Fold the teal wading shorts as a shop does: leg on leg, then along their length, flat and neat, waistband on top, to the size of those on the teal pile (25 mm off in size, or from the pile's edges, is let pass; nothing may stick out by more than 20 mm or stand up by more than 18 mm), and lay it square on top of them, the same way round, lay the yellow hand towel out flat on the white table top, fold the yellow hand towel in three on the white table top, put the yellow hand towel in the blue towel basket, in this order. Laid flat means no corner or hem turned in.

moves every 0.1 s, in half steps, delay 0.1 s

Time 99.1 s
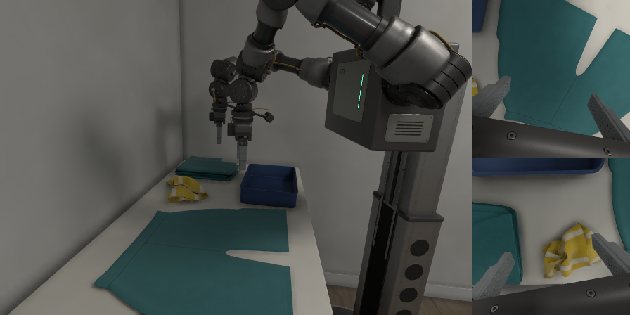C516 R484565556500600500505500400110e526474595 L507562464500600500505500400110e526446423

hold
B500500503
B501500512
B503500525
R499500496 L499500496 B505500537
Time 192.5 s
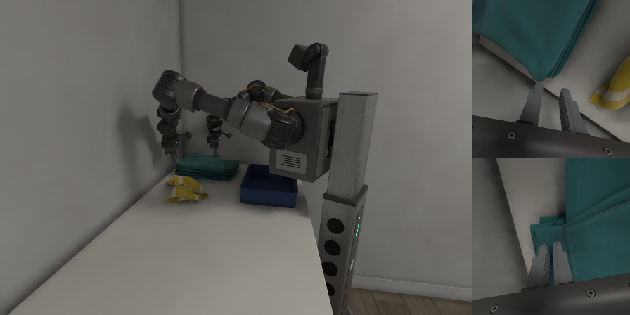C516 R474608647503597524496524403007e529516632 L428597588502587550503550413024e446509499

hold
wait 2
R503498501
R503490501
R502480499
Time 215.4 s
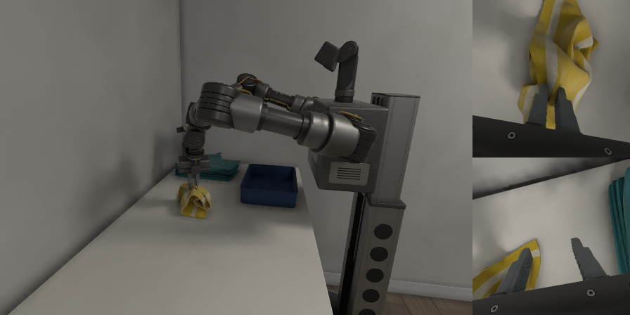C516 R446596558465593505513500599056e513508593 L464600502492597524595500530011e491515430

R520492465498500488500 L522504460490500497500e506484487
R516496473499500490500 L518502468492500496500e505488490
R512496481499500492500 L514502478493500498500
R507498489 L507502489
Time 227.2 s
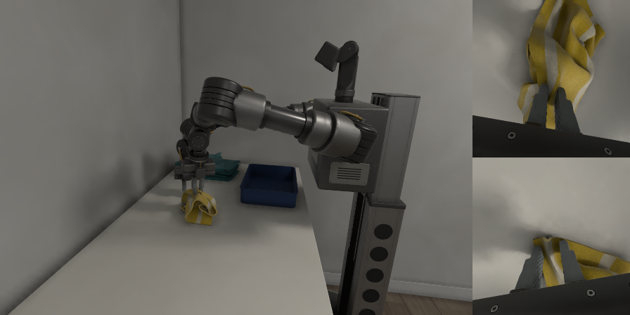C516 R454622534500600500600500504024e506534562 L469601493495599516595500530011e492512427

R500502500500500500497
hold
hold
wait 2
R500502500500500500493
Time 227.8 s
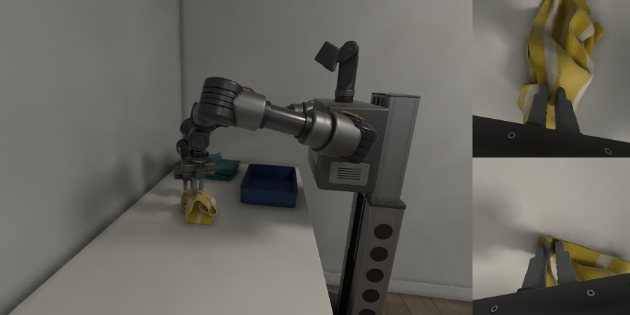C516 R454622534500600500600500504013e506534562 L469601493495599516595500530011e492512427

R500502500500500500493
hold
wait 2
R500502500500500500490
hold
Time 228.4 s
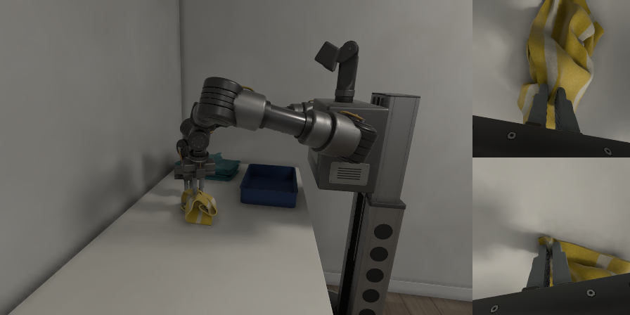C516 R454622534500600500600500504006e506534562 L469601493495599516595500530011e492512427

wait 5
R500500500 L500498500
R500492500e499490498 L500490500e500488500
R500480500e499478498 L500478500e500476500
R500466500e500464500 L500464500e500464500
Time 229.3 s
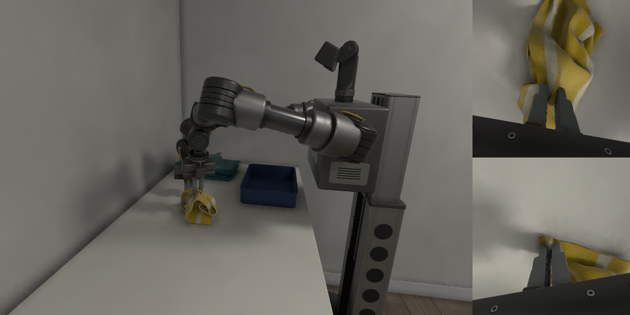C516 R454622534500600500600500504004e506534562 L469600493495599516595500530011e492511427

R503456501e500456500 L502456499e500458500
R503444501e501448502 L502444499e502448499
R500440500e501444502 L500440500e502444499
R500442500e500446500 L500444500e502446499
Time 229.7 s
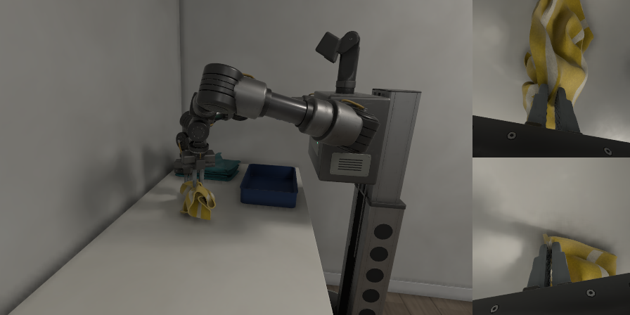C516 R454615534500600500600500504004e506525562 L469593493495599516595500530011e492503427

R500448500e499450498 L501450502e500450500
R500450500e500450500 L500450500e500450500
R500452500e500450500 L500450500e500450500
R500450500e500450500 L500450500e500450500
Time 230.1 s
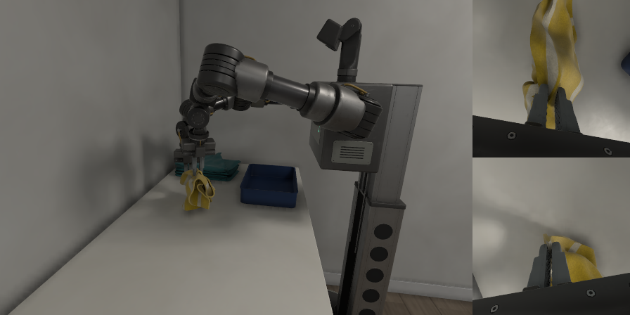C516 R454604534500600500600500504004e506515562 L469582493495599516595500530011e493493427

R500450500e499450498 L502452499e500452500
R500452500e499452498 L503452501e500452500
R500450500e500450500 L500450500e500450500
R500448500e500448500 L500448500e500448500
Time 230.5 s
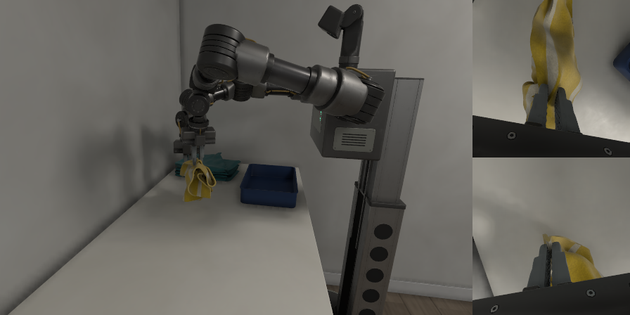C516 R454593534500600500600500504004e506505562 L469571493495599516595500530011e492483427

R501448502e500448500 L500448500e500450500
R502452499e500452500 L502450499e500452500
R502452499e500454500 L500452500e500452500
R500452500e500452500 L500452500e500452500
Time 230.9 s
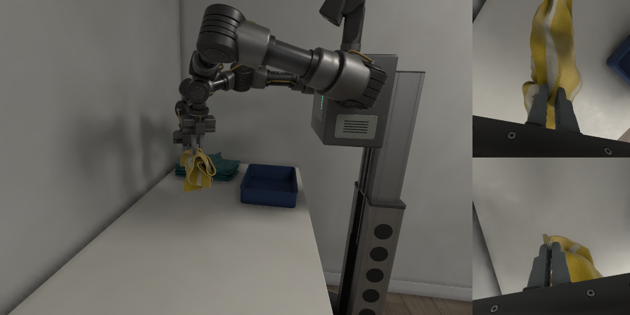C516 R454583534500600500600500504004e506495562 L469561493495599516595500530011e492473426

R500454500e500452500 L500454500e500452500
R500462500e499458498 L501462502e498458501
R502474499e499472498 L501474502e498468501
R501486502e498484501 L500486500
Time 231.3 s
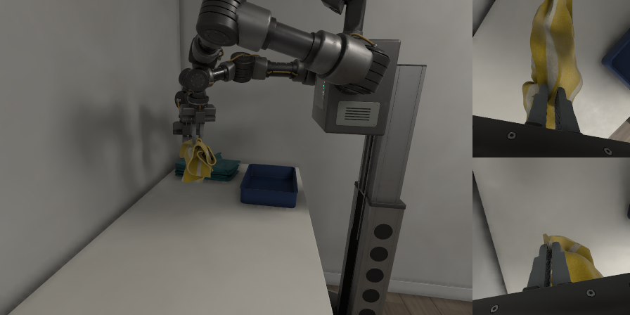C516 R454574534500600500600500504004e506486562 L469552493495599516595500530011e492464427

Re500496500 Le500496500
hold
hold
hold
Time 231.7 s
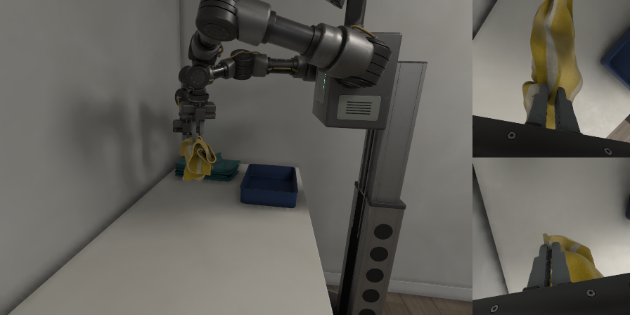C516 R454573534500600500600500504004e506484562 L469551493495599516595500530011e492462427

hold
R501492502 L503498501504502499500
R501484502 L502498499508506499500
R501472504 L502500499515510499500
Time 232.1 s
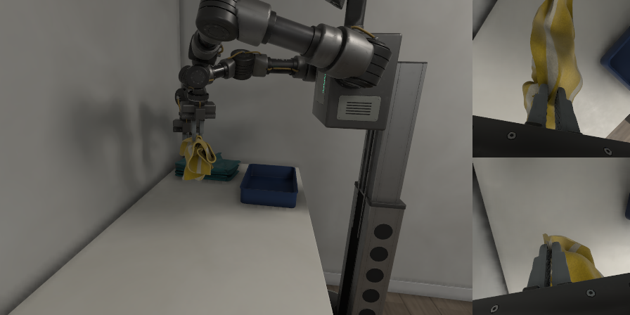C516 R454572534500600500600500504004e506484562 L469551493495598517596500530011e492462426

R505464502 L501502497521514499500
R508456504 L502504499527516497500
R510452503 L502504499529518498500
R510448503e505452513 L500504500529516498500
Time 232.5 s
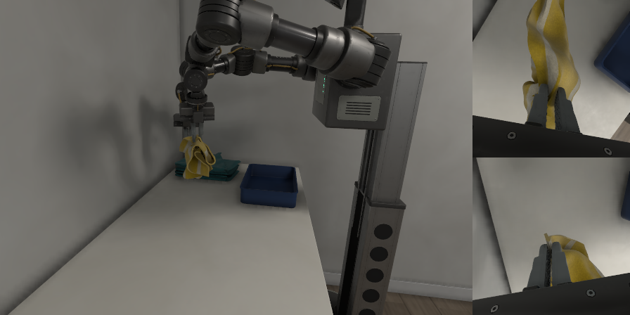C516 R454567535500600500600500504004e506479565 L469551493497596527597496523011e493466418

R513448500e507448513 L502506499532516499500
R513448500 L502506499532514499500
R514448497 L502506499534512499500
R517448494e509454507 L503508503534512499500
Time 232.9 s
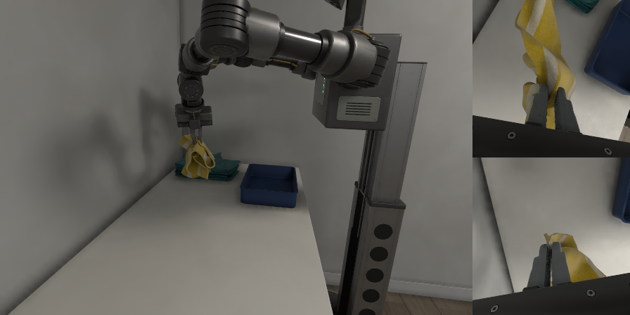C516 R457556535500600500600500504004e507470568 L469553493503588548599492509011e496474406

R520448491502502499500e514446504 L503510503534510501500
R523448488502504499500 L504510505537510502500
R526446484500506500500 L504510505539510501500
R528446482500506500500e516452503 L505512507537510502500
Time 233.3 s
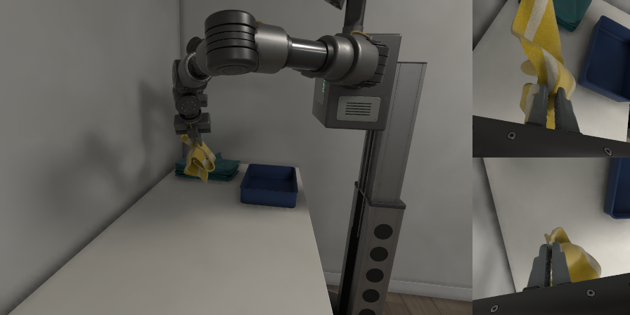C516 R460546533500600501600500503004e509461569 L470554493507574566600491500011e500484396

R527448480500508500500e518450498 L503512509535510503500
R528448477500508500500e518452491 L503512509533510503500
R527446475499508498500e519454489 L503512508529508505500
R525446474499508498500e520454484 L503510508525506504500
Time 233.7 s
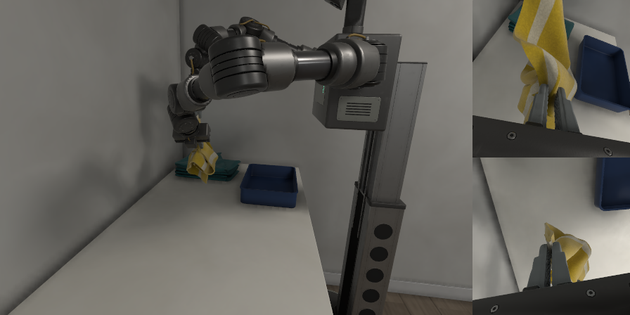C516 R465535529499600501600501498004e512452569 L470557495511557582599493492011e503495391

R522446471500508500500 L505508509522504503500
R523446469500508500500 L505508509522504501500
R522446465500508500500e524460472 L505508509520504502500
R520450465500508500500e525460470 L503508508516502503500
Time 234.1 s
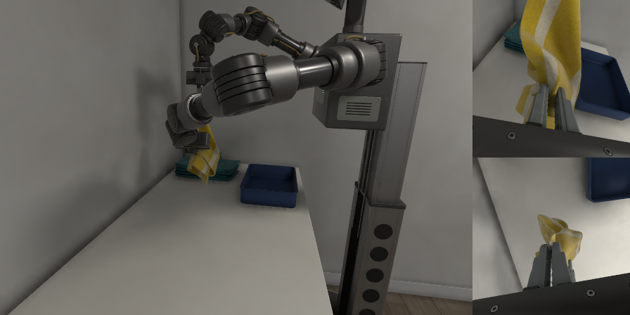C516 R469526525499600501600501493004e516444565 L471559496512545588599497488011e505502390

R517456469500508500500 L503506508513500502500
R512466474 L502504506509500501500
R509476482500504500500 L501502504507500502500
R506488492
